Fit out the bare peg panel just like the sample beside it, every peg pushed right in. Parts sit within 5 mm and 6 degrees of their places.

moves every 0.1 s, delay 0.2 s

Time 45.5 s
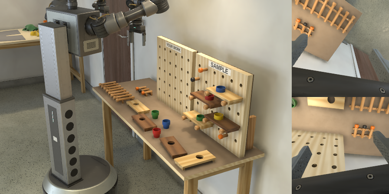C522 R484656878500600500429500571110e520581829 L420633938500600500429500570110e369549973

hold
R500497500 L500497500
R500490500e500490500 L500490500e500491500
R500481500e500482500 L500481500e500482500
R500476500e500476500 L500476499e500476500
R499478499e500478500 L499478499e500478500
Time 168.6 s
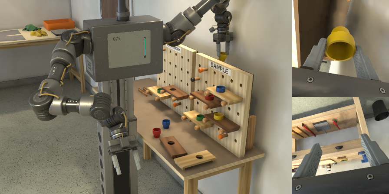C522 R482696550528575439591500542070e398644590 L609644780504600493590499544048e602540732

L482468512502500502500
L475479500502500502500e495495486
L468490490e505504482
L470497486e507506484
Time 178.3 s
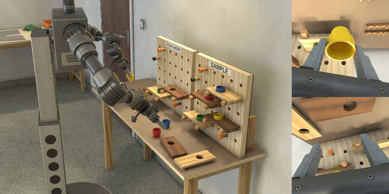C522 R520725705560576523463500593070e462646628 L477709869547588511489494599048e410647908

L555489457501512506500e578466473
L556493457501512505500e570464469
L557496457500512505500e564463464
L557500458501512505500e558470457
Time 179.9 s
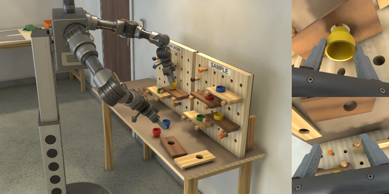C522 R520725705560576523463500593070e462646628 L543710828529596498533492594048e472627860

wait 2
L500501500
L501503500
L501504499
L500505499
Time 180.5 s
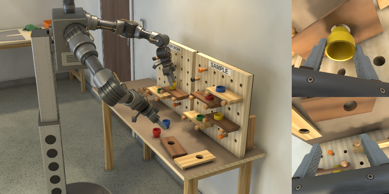C522 R520725705560576523463500593070e462646628 L543710828529596498533492594048e472627860

L500505500
L500505501
hold
hold
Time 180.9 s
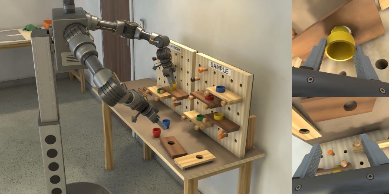C522 R520725705560576523463500593070e462646628 L543712828529596498533492594048e472628859

hold
R497497491 L500505500
R494494480 L500510500
R490490465 L500513500
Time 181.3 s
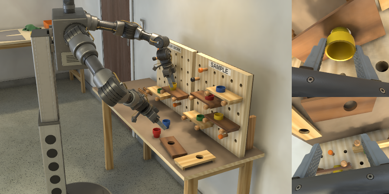C522 R519725704560576523463500593070e461645628 L543714828529596498533492594048e472629858

R486486453 L500511500
R483483441 L499507500
R481481436500499500500
R480481434 L500501500
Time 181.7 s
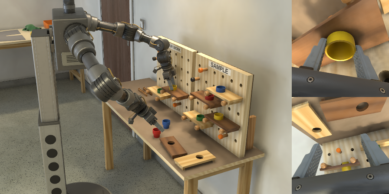C522 R514720686560576523463500593070e452632617 L543718828529596498533492594048e472631857

R480481435 L500501500500500500518
R481481435500499500500
R482482435 L500500500
R483483439
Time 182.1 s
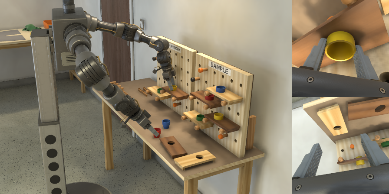C522 R506712660560577524462500593070e440611609 L543718828529596498533492594051e472632857

R484484446e482467497
R487488460e485477498
R492492473500500500500 L500498501
R496496487 L497491501
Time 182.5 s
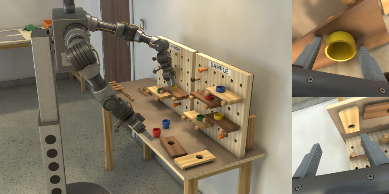C522 R500706639560577524462500592070e433597607 L543718828529596498533492594066e472632857

R499499495 L494482502
L487475507500499499500
L479476516499499498500
R499500501 L471487528498497496500
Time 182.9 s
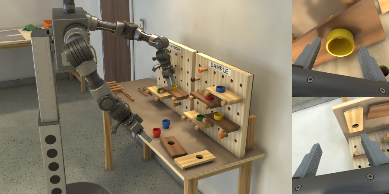C522 R499705635559577525462500592070e432595607 L541712829530595499532491594066e471629862

L465501540497496494500
L460513548496495492500
L458518552496495492500
L457519554497495492500
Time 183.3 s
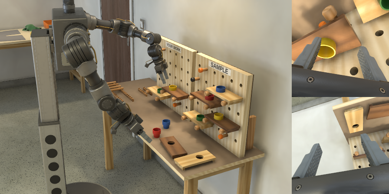C522 R499705635559577525462500592070e432595607 L528710843537593497527492596066e457631884

L457518553497495491500e435508549
L457518553497495491500
L457518553497495491500
L457518554497494491500
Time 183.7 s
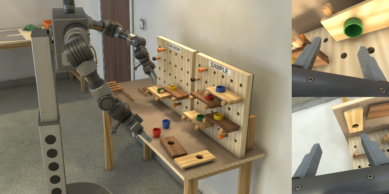C522 R499705635559577525462500592070e432595607 L511718864548588496519494598066e432635904

L457518554497494490500
L458518553497495490500
L458518553498495491500e449494513
L458517554498495491500e456491510
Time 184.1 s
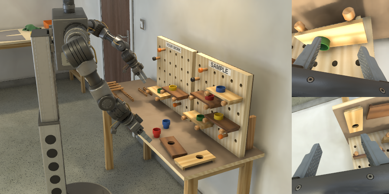C522 R499705635559577525462500592070e432595607 L494725885559581497511496599066e406636914

L458517554498494490500
L458517554499494490500
L457517554499494490500
L458517554499495490500
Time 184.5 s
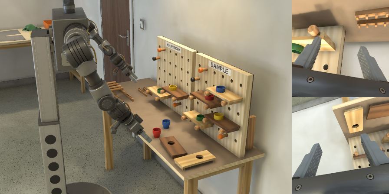C522 R499705635559577525462500592070e432595607 L478732907568573500503498600066e390633917

L458517553499495490500
L462516550499495491500
L467513543500495492500
L475510532500496494500
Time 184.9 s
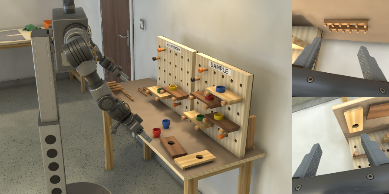C522 R499705635559577525462500592070e432595607 L461739928577564504496499600066e382638915

L482507522500497496500
L492504511
hold
L500500500
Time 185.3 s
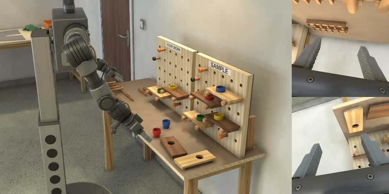C522 R499705635559577525462500592070e432595607 L453742938581559506492500600066e380644913

hold
hold
B502500504
B510500516
L501500500 B520501534
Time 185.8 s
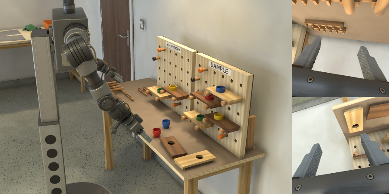C522 R499705635559577525462500592070e432595607 L453742938581559507491500600066e380644913

R504501502 L501502501 B530501551
R506501504500499501500 L502503502 B536502561
B540502567
R501499502 L499501501 B541503569
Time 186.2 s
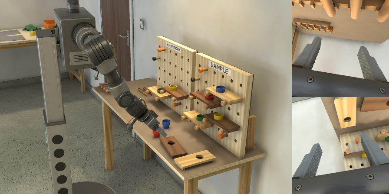C522 R525705655556576533449500586070e463595618 L440742949579559517479500598066e370644914

B539502564
B533502554
B523501539
L500499499 B514501523
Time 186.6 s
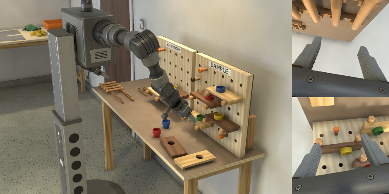C522 R558705689548577542434500575070e503595640 L419742961574559532461500592066e357644914

R497499496
R496499495 L500498498
hold
hold
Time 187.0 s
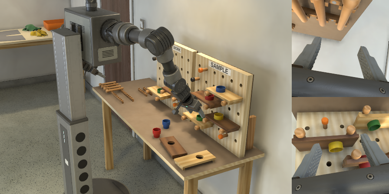C522 R564705696546577544431500572070e511595646 L414742963573559535457500590066e354644913

hold
hold
hold
hold
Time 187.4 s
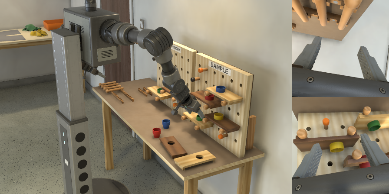C522 R564705696546577544431500572070e511595646 L414742963573559535457500590066e354644913

L499509500498500504472
L499519501497500507500
L499525501496499509500
L498524501496499509500
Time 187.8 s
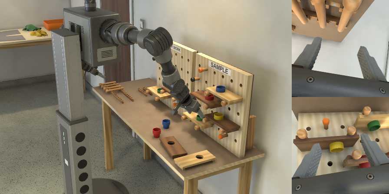C522 R564705696546577545431500572070e511595646 L414746963571563533457500590051e356645914

L499514501
hold
L499500500
hold
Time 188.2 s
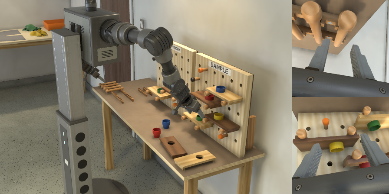C522 R564705696546577544431500572070e511595646 L414752964565569532456500590038e359648914

hold
L507507503
L513514507499500501500
L519519509
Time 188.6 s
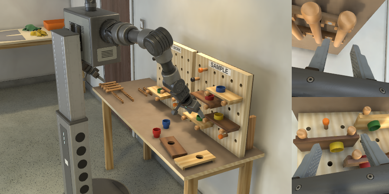C522 R564705696546577545431500572070e511595646 L414753964565569532456500590038e359648913

L520520510
L518519508
L515515507500500500462
L509509504
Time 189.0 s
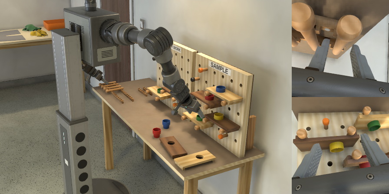C522 R564705696546577544431500572070e511595646 L422760967565570531457500590038e369659910

L504505502
hold
hold
hold
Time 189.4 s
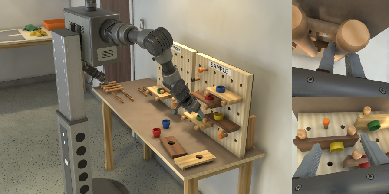C522 R564705696546577545431500572070e511595646 L424763969565570531457500590018e374663908

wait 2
L500499500
L500491500
L501481500
L504472495
L510469486
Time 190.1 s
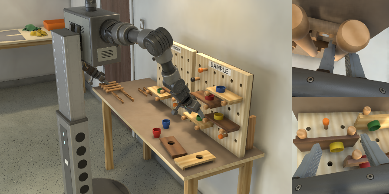C522 R564705696546577545431500572070e511595646 L425761969565570531456500590018e371658911

L520473472e484466515
L529479459e491475511
L537483449e496484507
L541482446e498490504
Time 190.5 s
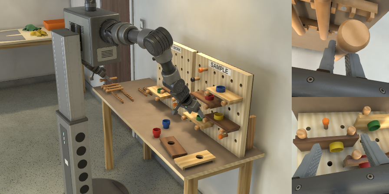C522 R564705696546577545431500572070e511595646 L430750961564570531456500590018e364645917

L542482444e502496503
L542481443e507501502
L542482443e511506501
L543482444e515511499
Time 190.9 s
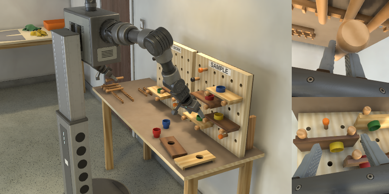C522 R564705696546577544431500572070e511595646 L445743940564570531456500590018e364643918

L542482444e519515498
L542481444e523518497
L541482445e527521495
L542482444e532525492
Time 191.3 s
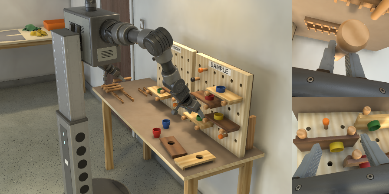C522 R564705696546577544431500572070e511595646 L462736918564570531456500590018e372648918

L542482444e536527489
L541482444e541528486
L541481445e545529482
L541482445e549528479
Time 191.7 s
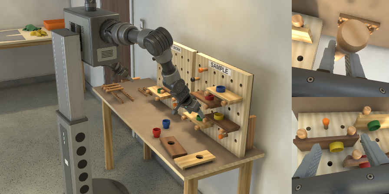C522 R564705696546577544431500572070e511595646 L478728895565570531457500590018e385658914

L542482444e556526475
L542482444
L542481445
L541482444
